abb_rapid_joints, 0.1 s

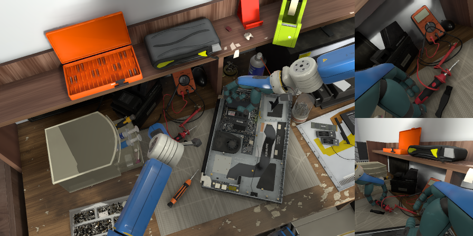R joints 91 66 -108 110 16 -3 127, 568 -52 119, -10 63 -77, 94 31 13, 10, tips 17 29 107, 18 65 108, 6 44 74. L joints 42 51 -46 106 37 -70 58, 607 167 23, 0 -7 -100, -100 -1 0, 27, tips 15 -26 125, 21 -68 125, 4 -68 126. Torso joints 506. Camera 169 279 990, 45 -17 -87, -48 -88 -7
T_ROB_R: MoveAbsJ [90.6,66.2,-108.3,110.3,15.6,-2.9,127.2], vmax, fine, tool0;
T_ROB_R: g_MoveTo 10.2;
T_ROB_R: Set_thumb [17.2,29.2,106.7];
T_ROB_R: Set_index [17.8,65.1,108.0];
T_ROB_R: Set_middle [6.4,43.7,73.8];
T_ROB_L: MoveAbsJ [41.8,50.9,-46.5,105.6,36.9,-70.5,58.2], vmax, fine, tool0;
T_ROB_L: g_MoveTo 27.1;
T_ROB_L: Set_thumb [15.5,-26.0,124.6];
T_ROB_L: Set_index [20.9,-67.8,125.4];
T_ROB_L: Set_middle [4.4,-68.5,125.8];
Set_torso [506.1];

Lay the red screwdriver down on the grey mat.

T_ROB_R: g_MoveTo 10.6;
T_ROB_R: Set_thumb [17.2,29.3,106.8];
T_ROB_R: Set_index [17.8,65.0,108.0];
T_ROB_R: Set_middle [6.3,43.1,73.1];
T_ROB_L: MoveAbsJ [42.2,51.7,-45.4,107.2,38.2,-71.7,58.3], vmax, fine, tool0;
T_ROB_L: g_MoveTo 27.0;
T_ROB_L: Set_thumb [15.5,-26.1,124.7];
T_ROB_L: Set_index [20.9,-68.5,125.5];
T_ROB_L: Set_middle [4.4,-68.4,125.8];
